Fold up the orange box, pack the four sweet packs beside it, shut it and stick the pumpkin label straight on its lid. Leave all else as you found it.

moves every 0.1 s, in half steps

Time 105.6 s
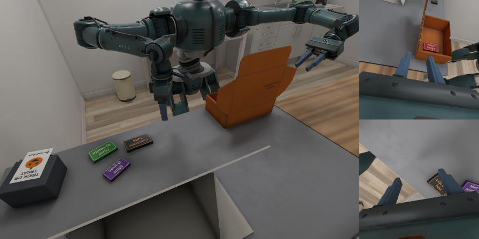C539 R481595377501600500496500400080e419535417 L615576415425557467460500591034e655543509

R401504450499450503500
R402510451501450502500
R407516451500448500500
R422532459500452500500
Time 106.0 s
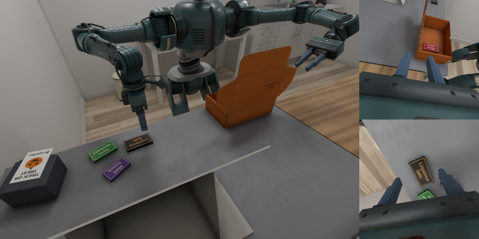C539 R461598367501600500532500405080e413540424 L615575415425557467460500591034e655543509

R443542467498460501500
R470530482499478503500
R490510494498492501500
hold
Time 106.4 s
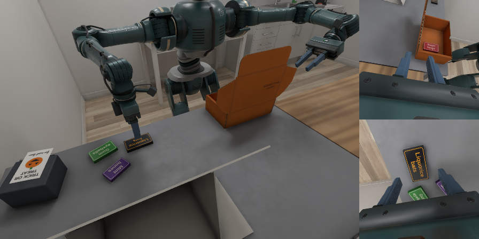C539 R455603364500600500545500411080e412542425 L615576415425557467460500591034e655543509

hold
hold
hold
R502500499
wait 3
R498538501502504499500
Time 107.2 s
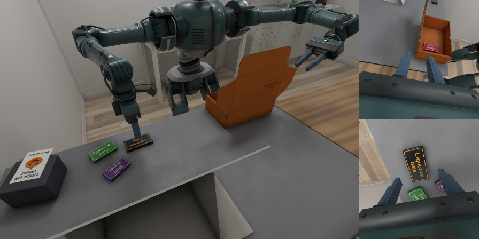C539 R455603364500600499545500411080e411542425 L615576415425557467460500591034e655543509

R496574505502506499497e504502495
R496578505e503506494
R498554501500502500485e503510494
R498536501
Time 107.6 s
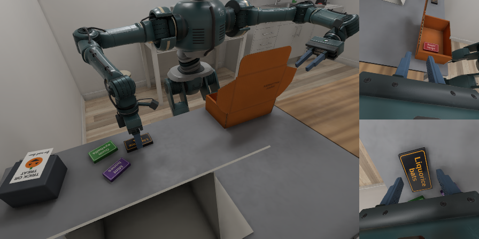C539 R455617365500600501542501409068e413544423 L615576415425557467460500591034e655543509

R500524500
hold
R500504500
R500500500
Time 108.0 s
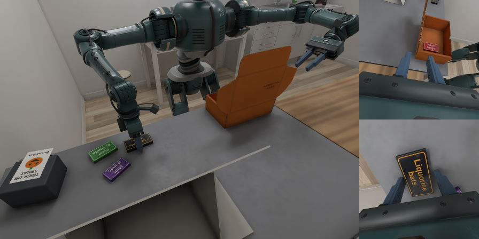C539 R454620365500600501542501409064e413544423 L615576415425557467460500591034e655543509

R500500500500500500485
hold
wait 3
R500500500500500500492
hold
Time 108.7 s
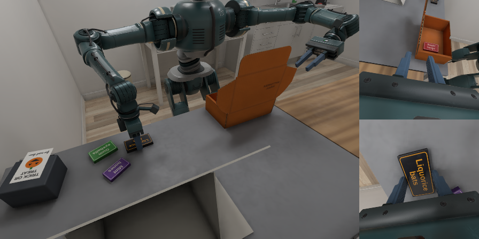C539 R454620365500600501542501409054e413544423 L615576415425557467460500591034e655543509

hold
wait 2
R501472502
R505442502498504501500
R516416507498510501500
